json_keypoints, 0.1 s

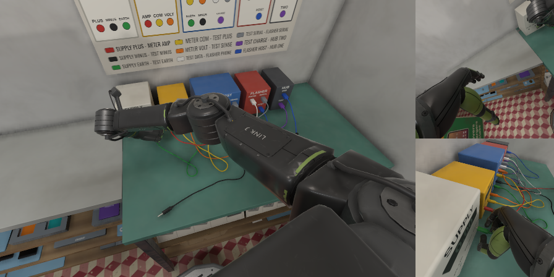R 624 -95 33, 48 -3 -88, -24 -97 -10, 10, tips 17 30 106, 18 65 108, 6 44 74, -10 40 66, -21 39 60. L 332 328 258, 0 0 -100, -100 0 0, 96, tips 15 12 123, 21 -106 124, 4 -106 125, -13 -107 122, -28 -104 102. Base. Head -29 49. Camera 91 -35 577, 57 -32 -76, -49 -87 0
{"right": {"points": [566.3, -91.8, 138.1, 627.1, -80.7, 34.2, 620.1, -109.4, 31.2], "thumb": [17.2, 29.6, 106.2], "index": [17.9, 64.9, 107.7], "middle": [5.8, 43.9, 74.0], "ring": [-9.8, 39.9, 66.2], "little": [-21.1, 38.6, 59.9]}, "left": {"points": [332.8, 328.1, 378.0, 274.4, 327.6, 258.2, 390.4, 327.6, 257.8], "thumb": [15.0, 12.0, 123.1], "index": [21.1, -105.7, 124.2], "middle": [4.0, -106.2, 125.3], "ring": [-12.5, -106.9, 121.5], "little": [-28.1, -104.4, 102.2]}, "base": [0.0, 0.0, 0.000], "head": [-0.510, 0.864]}

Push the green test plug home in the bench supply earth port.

{"right": {"points": [566.0, -91.8, 138.1, 626.8, -81.1, 34.2, 619.9, -109.0, 31.3], "thumb": [17.3, 32.0, 106.3], "index": [17.9, 62.4, 107.7], "middle": [5.7, 44.0, 74.0], "little": [-20.9, 38.6, 59.9]}, "left": {"points": [332.9, 327.7, 378.0, 274.5, 327.4, 258.2, 390.5, 327.3, 257.9]}, "base": [0.0, -0.1, 0.000]}
